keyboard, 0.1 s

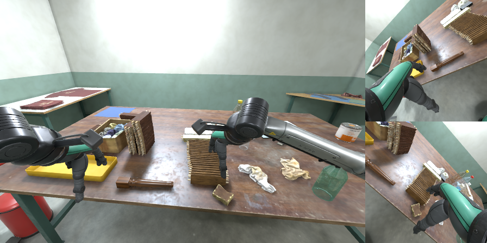R 114 301 352, 0 100 0, -9 0 100, 96, tips 15 -12 123, 21 106 124, 4 106 125, -13 107 122, -28 104 102. L -243 295 276, 0 100 0, 9 0 -100, 96, tips 15 12 123, 23 -106 124, 6 -106 125, -10 -40 66, -21 -39 60. Base. Head -5 20. Camera 572, 0 42 91, 100 -1 0

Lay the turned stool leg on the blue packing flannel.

B 4 0 -0.2
